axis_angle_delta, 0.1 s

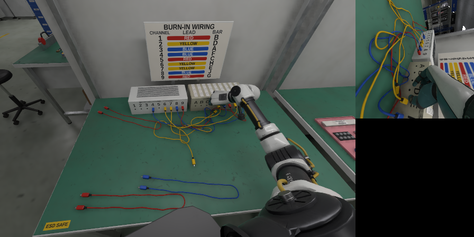R 564 -506 891, 53 -31 -79, 49 87 -1, 13, tips 12 26 125, 15 65 125, 6 44 74, -10 40 66, -21 39 60. Base. Head -25 44. Camera 87 -41 1435, 62 -30 -73, -42 -91 2

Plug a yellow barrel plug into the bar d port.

position: -0.8 0.5 0.2; rotation: -0.04 -0.08 -1.00 10.5; gripper: 1.1; thumb: 0.3 0.3 -0.1; index: 0.0 0.0 0.0; middle: 0.0 0.0 0.0; little: 0.1 0.0 -0.1
base: 0.0 0.0 0.0
head: 0.1 0.0
